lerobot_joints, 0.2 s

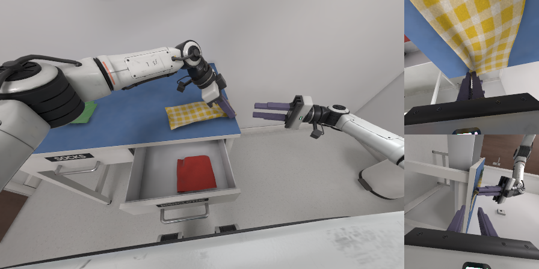R joints 35 62 -47 71 160 -65 -16, 536 -278 773, 37 92 -13, 0 14 99, 38. L joints 91 0 -96 58 -60 59 133, 522 -168 782, -6 -58 -81, 99 -10 -1, 5. Torso joints 185. Base. Head -7 52. Camera 145 -9 1147, 62 -7 -78, -12 -99 0
{"right_j1.pos": 35.4, "right_j2.pos": 62.5, "right_j3.pos": -47.5, "right_j4.pos": 71.5, "right_j5.pos": 159.7, "right_j6.pos": -64.7, "right_j7.pos": -16.0, "right_grip.pos": 29, "left_j1.pos": 91.0, "left_j2.pos": 0.4, "left_j3.pos": -95.8, "left_j4.pos": 57.8, "left_j5.pos": -60.4, "left_j6.pos": 58.9, "left_j7.pos": 133.2, "left_grip.pos": 4, "t1.pos": 184.7, "forward.pos": 0.0, "left.pos": 0.0, "turn_left.pos": 0.0, "pan.pos": -6.9, "tilt.pos": 51.6}

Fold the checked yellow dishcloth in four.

{"right_j1.pos": 35.4, "right_j2.pos": 62.5, "right_j3.pos": -47.5, "right_j4.pos": 71.5, "right_j5.pos": 159.7, "right_j6.pos": -64.8, "right_j7.pos": -16.0, "right_grip.pos": 29, "left_j1.pos": 91.0, "left_j2.pos": -1.8, "left_j3.pos": -95.9, "left_j4.pos": 56.4, "left_j5.pos": -60.5, "left_j6.pos": 58.6, "left_j7.pos": 133.9, "left_grip.pos": 4, "t1.pos": 184.7, "forward.pos": -0.2, "left.pos": 0.0, "turn_left.pos": 0.0, "pan.pos": -6.8, "tilt.pos": 51.6}
